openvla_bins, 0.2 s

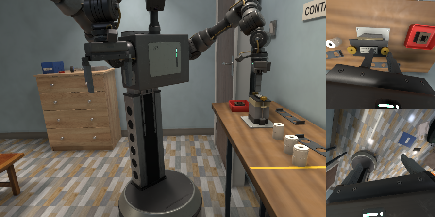R -152 -69 636, 5 96 27, -78 21 -60, 110. L 418 -91 966, 5 96 26, 26 -27 93, 38. Base. Camera 1160, -5 -96 -27

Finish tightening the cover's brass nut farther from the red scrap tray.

128 128 128 128 128 128 255 125 139 91 126 99 120 87 128 128 128
